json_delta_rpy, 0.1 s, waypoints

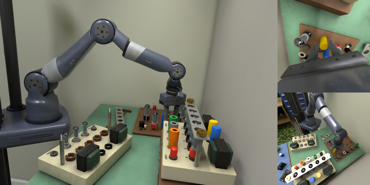R 569 -295 882, 0 0 -100, -100 3 0, 39. Base. Camera 33 -991 1255, 44 85 -29, 89 -44 7

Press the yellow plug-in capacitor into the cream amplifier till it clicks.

{"arm": {"position": {"x": 0.1, "y": 0.0, "z": -14.7}, "rotation": {"roll": 0.0, "pitch": 0.0, "yaw": 0.4}}, "base": {"forward": -0.2, "left": -0.2, "turn_left": 0.0}}
